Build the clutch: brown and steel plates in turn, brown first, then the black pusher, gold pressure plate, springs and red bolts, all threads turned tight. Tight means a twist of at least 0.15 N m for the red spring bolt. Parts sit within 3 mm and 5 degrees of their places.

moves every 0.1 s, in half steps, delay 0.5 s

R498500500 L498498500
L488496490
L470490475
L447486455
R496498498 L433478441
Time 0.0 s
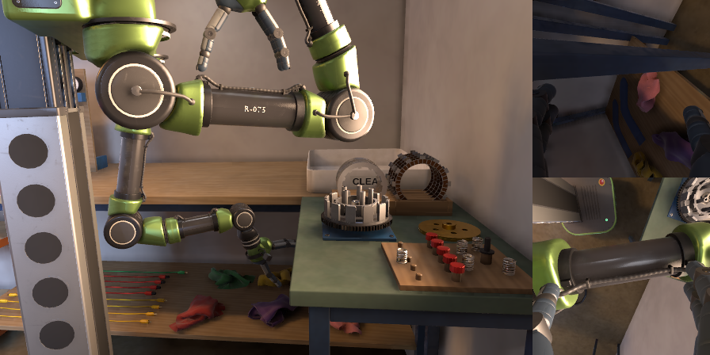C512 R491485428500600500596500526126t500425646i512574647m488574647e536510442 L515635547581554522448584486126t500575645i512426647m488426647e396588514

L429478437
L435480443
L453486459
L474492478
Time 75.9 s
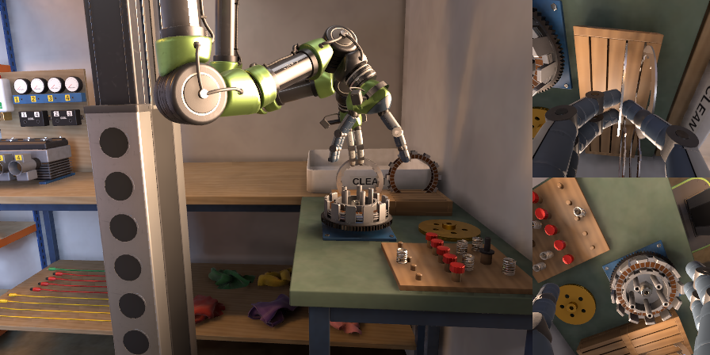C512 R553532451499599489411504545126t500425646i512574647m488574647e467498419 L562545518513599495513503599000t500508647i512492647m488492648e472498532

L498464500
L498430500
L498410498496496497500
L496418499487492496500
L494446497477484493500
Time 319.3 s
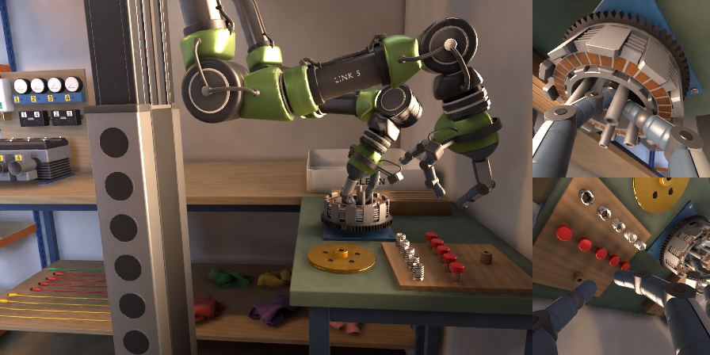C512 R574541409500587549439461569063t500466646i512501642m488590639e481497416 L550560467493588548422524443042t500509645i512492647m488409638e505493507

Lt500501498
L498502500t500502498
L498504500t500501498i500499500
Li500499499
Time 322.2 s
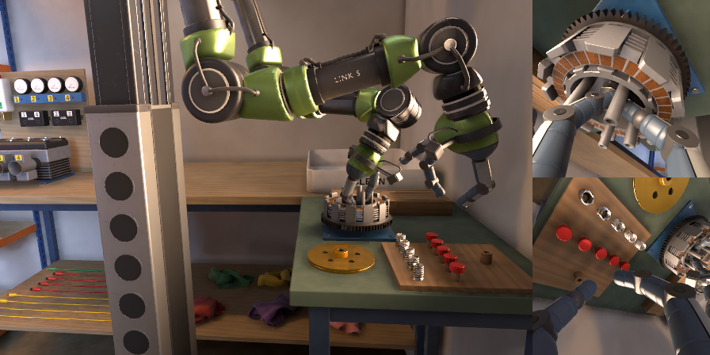C512 R574541409500587549439461569063t500466646i512501642m488590639e481497416 L550561467493587548422525443039t500508645i512493645m488409638e505493508

Lt500496502i500509496
L498502496t500495501
L498500500500500500500
hold
L500498500t500500498
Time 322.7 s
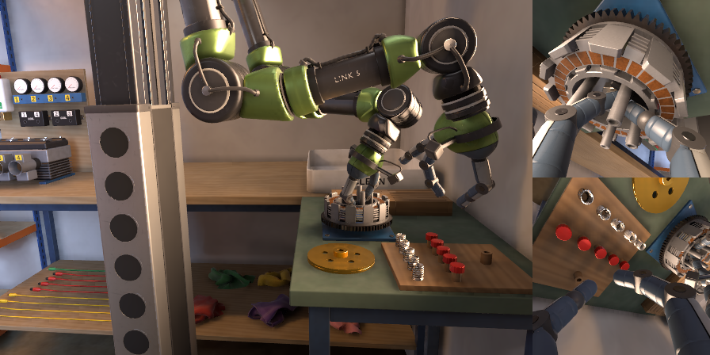C512 R574541409500587549439461569063t500466646i512501642m488590639e481497416 L550561467492587548422524443042t500511644i512495644m488409638e505493508

Lt500504498
Lt500505498i500509495
hold
L497498494t500499501i500499500
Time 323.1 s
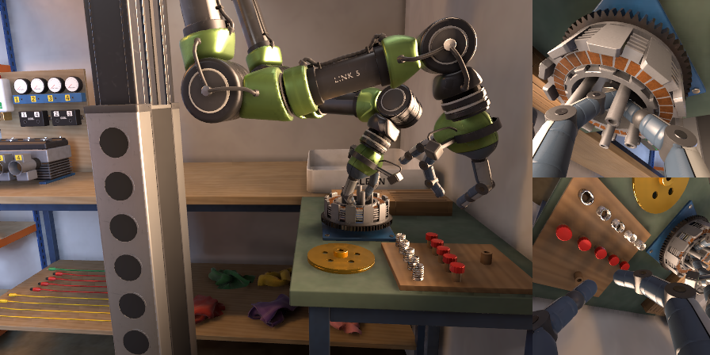C512 R574541409500587549439461569063t500466646i512501642m488590639e481497416 L550561467492587548422525443038t500507646i512495645m488409638e505493507

L497498492498502498500t500496501i500499500
Lt500495501i500499500
Lt500495501i500502499
Lt500498501i500505498
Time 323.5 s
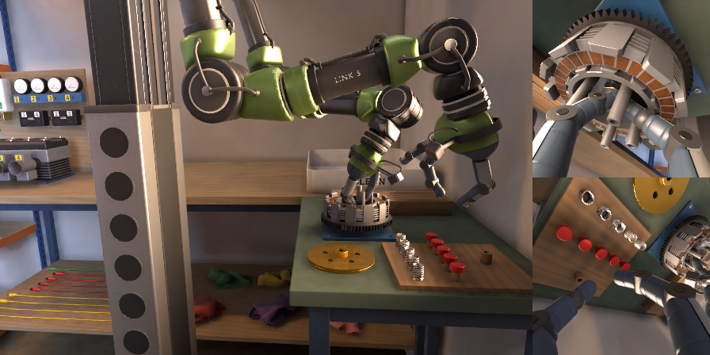C512 R574541409500587549439461569063t500466646i512501642m488590639e481497416 L550561467492587548422525443041t500510645i512496644m488409638e505493508

L500500500500500500500t500501501i500508497
Lt500504500i500510496
Lt500505499i500510495
L498500500t500505499i500510495
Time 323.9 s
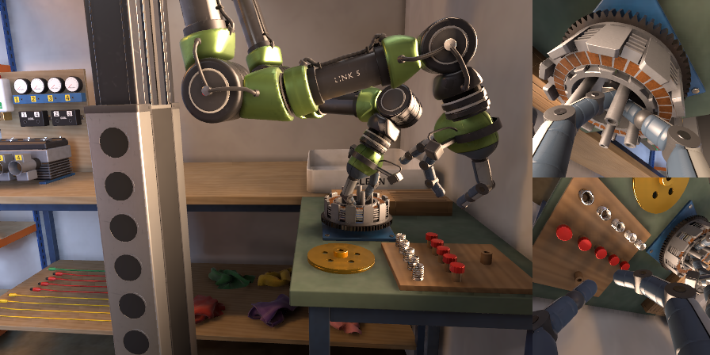C512 R574541409500587549439461569063t500466646i512501642m488590639e481497416 L550561467493587548422525443040t500508645i512493645m488409638e505493507

hold
hold
L497500494498500500500
hold
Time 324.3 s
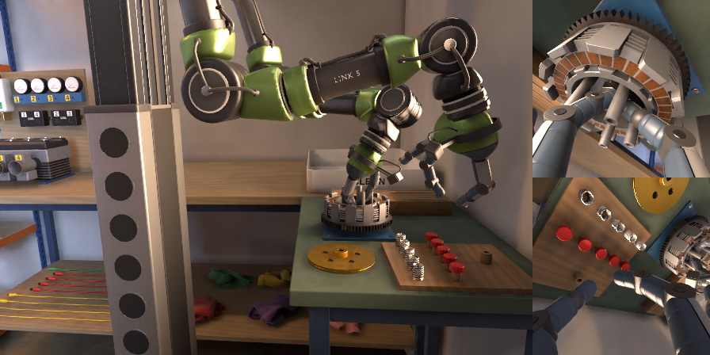C512 R574541409500587549439461569063t500466646i512501642m488590639e481497416 L550560467493587548422525443039t500507646i512493645m488409638e505493507

hold
Lt500499501i500501499
L498498496t500498502i500502499
Lt500496502i500503499
Li500506498
Lt500499500i500508497
Lt500502499i500510495
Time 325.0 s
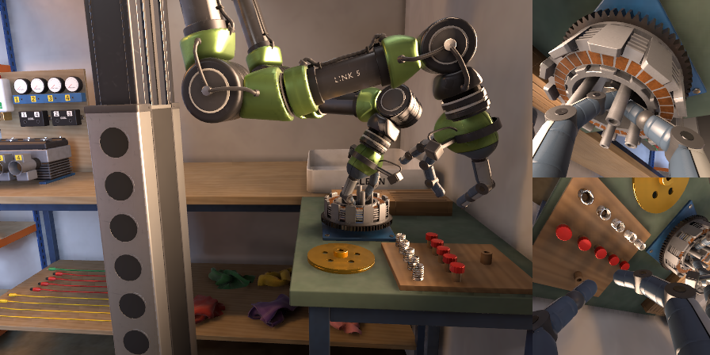C512 R574541409500587549439461569063t500466646i512501642m488590639e481497416 L550561467493587548422525443041t500510645i512495645m488409638e505493508

hold
Lt500502499i500502499
Lt500502499i500503498
Li500505497
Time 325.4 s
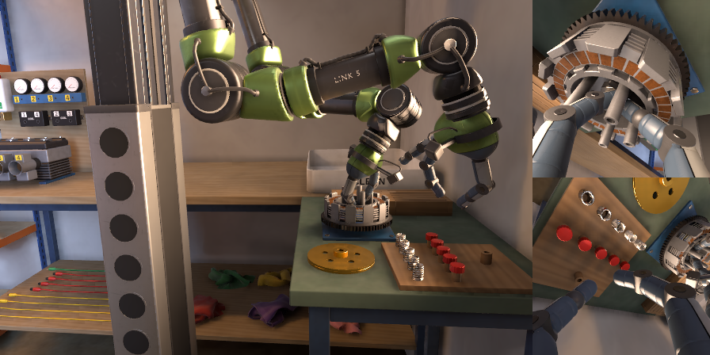C512 R574541409500587549439461569063t500466646i512501642m488590639e481497416 L550560467493587548422525443039t500507647i512493646m488409638e505493508

Lt500502499i500507497
Lt500496497i500509495
Lt500492496i500510495
Lt500493498
Lt500496500
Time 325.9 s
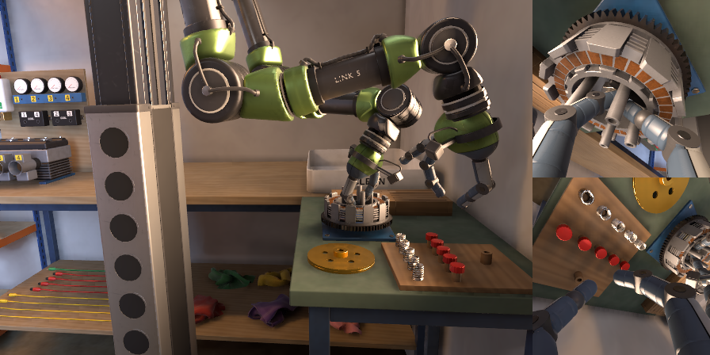C512 R574541409500587549439461569063t500466646i512501642m488590639e481497416 L550560467493587548422525443040t500509645i512494645m488409638e505493508

Lt500498502
hold
Lt500500502
Lt500502502
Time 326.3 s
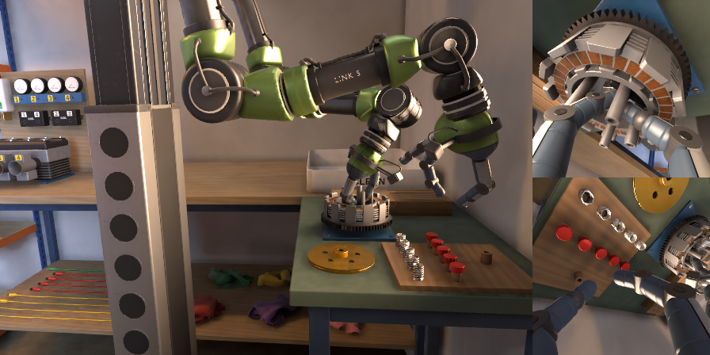C512 R574541409500587549439461569063t500466646i512501642m488590639e481497416 L550561467493587548422525443036t500505642i512494645m488409638e505493508

Lt500504501
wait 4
Lt500509501i500494502
Lt500508501i500491503
L498500498t500508500i500490503
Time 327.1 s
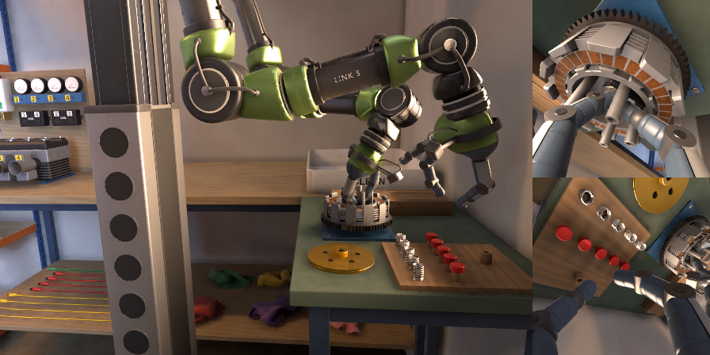C512 R574541409500587549439461569063t500466646i512501642m488590639e481497416 L550560467493587548422525443037t500506645i512495644m488409638e505493508

Lt500506501i500496501
Lt500507503i500499500
Lt500506503i500503499
Lt500503503i500505498
Li500506498
Lt500502503i500502500
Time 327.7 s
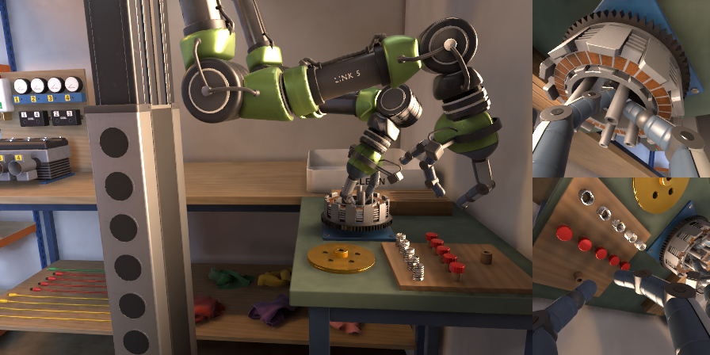C512 R574541409500587549439461569063t500466646i512501642m488590639e481497416 L550560467493588548422525443044t500510644i512489646m488409638e505493508

hold
Li500499501
Lt500503500i500499500
Lt500504499i500499500
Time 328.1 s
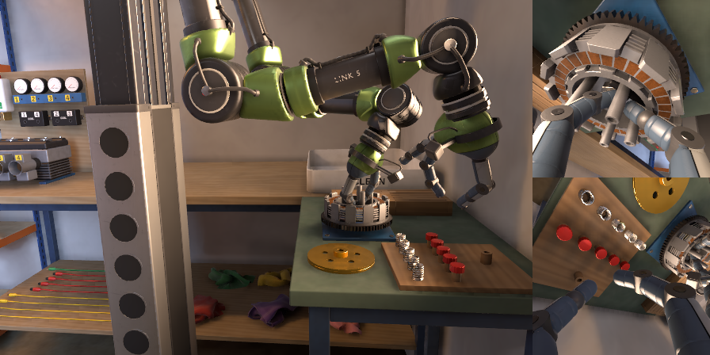C512 R574541409500587549439461569063t500466646i512501642m488590639e481497416 L550560467493588548422524443043t500511645i512492645m488409638e505493508

Lt500505498
hold
Lt500505499
L498500500500500502500t500505501
Lt500504503
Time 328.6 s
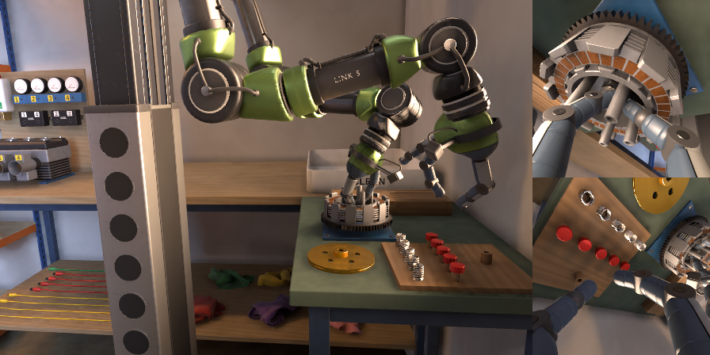C512 R574541409500587549439461569063t500466646i512501642m488590639e481497416 L550560467493588548422524443043t500510647i512491646m488409638e505493508

L498500500500498502500t500498502
L498500500500498502500t500495501
L498500500500498502500t500495501i500501499
L500500502500498502500t500496501i500502499
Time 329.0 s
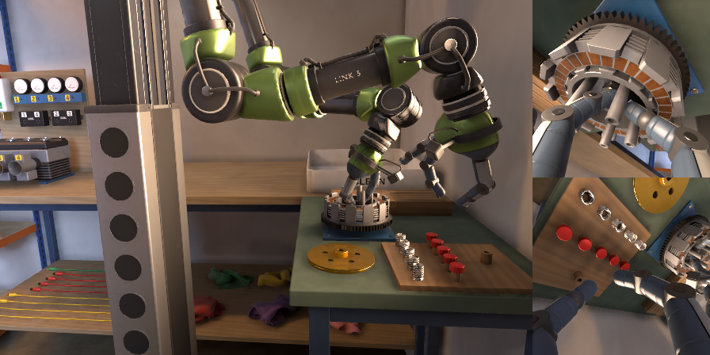C512 R575541409500587549439461569063t500466646i512501642m488590639e481497416 L550560467493588548422524443044t500511643i512491646m488409638e505493508

L500500502500498502500t500500502i500503498
L500500502500498502500t500504502i500504498
L500500502501498504500t500509501
Lt500506499
